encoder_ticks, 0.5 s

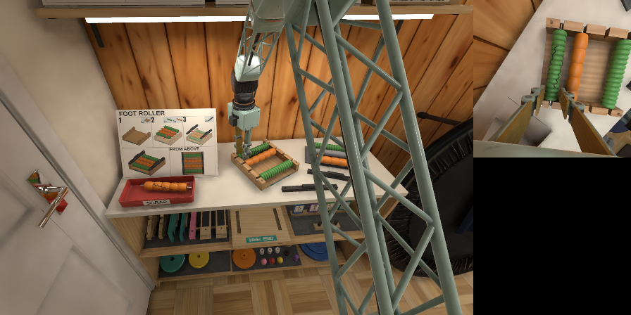R joints -8 40 99 0 41 -111, 813 108 60, 0 0 -100, -88 -48 0, 40. Torso joints 6. Base. Head -5 40. Camera 65 203 665, 76 -7 -64, -9 -100 0
1958,2500,3180,2048,2513,785,40,6,0,0,2048,1990,2504

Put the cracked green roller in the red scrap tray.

1958,2501,3182,2048,2508,785,40,6,0,0,2048,1989,2504
